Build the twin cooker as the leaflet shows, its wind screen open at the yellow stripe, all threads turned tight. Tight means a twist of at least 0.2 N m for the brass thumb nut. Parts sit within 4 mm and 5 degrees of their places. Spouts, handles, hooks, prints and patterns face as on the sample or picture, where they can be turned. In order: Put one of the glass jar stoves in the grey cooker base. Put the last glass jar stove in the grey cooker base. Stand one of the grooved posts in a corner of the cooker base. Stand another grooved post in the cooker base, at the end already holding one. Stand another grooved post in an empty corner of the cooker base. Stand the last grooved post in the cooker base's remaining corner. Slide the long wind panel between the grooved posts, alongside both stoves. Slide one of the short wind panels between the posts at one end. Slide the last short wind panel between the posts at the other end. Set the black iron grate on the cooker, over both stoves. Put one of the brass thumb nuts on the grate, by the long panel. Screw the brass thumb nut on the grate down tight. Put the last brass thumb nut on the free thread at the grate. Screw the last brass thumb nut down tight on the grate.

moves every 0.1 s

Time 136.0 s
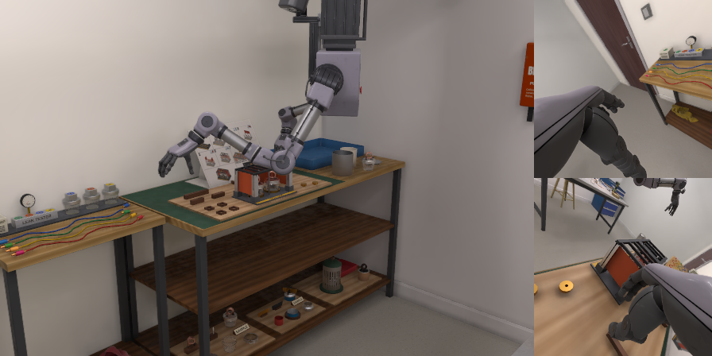C517 R523699990499600499465499406047t515516624i523578625m505578626r489540566l473537560e587609977 L413650761489599504591509541096t515512623i526395624m505394625r484394622l460398603e513643769

R509542521501492499500
R508536518501493500500
R506527513501495500500
R504517509501497499500
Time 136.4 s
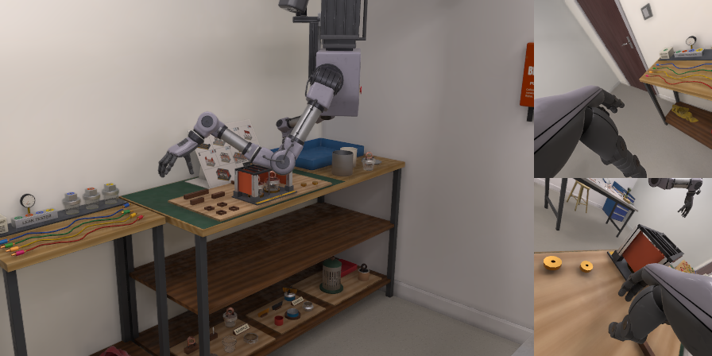C517 R526712997500600499474499404047t515516624i523578625m505578626r489540566l473537560e574625968 L413650761489599504591509541096t515512623i526395624m505394625r484394622l460398603e513643769

R501509505501498499500
R500503503
hold
hold
hold
